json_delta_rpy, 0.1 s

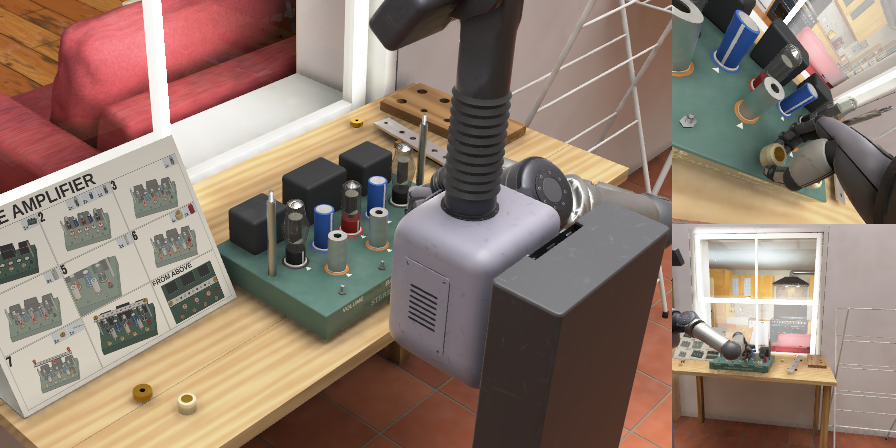R 379 -353 90, 0 0 -100, 94 -34 0, 20, tips 12 20 104, 20 55 105, 5 52 105, -9 36 47. Base. Camera -538 877 1080, 57 -62 -54, -73 -68 2

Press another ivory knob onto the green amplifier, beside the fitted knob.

{"arm": {"position": {"x": -0.4, "y": -0.1, "z": -1.0}, "grip": 0.07}}
